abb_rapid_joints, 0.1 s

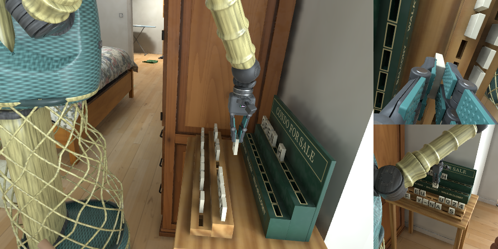R joints 125 38 22 108 110 41 -35, 702 -321 198, 2 2 -100, -98 18 -2, 12. Torso joints 772. Base. Camera 405 -1099 581, 13 91 -40, 99 -12 6
MoveAbsJ [125.1,38.4,22.2,108.0,110.0,41.4,-35.3], vmax, fine, tool0;
g_MoveTo 11.5;
Set_torso [771.8];
Set_base [0.0,0.0,0.0];

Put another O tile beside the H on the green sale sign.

MoveAbsJ [125.0,42.0,23.0,103.7,110.7,42.4,-41.1], vmax, fine, tool0;
g_MoveTo 7.9;
Set_base [-0.1,0.0,0.0];
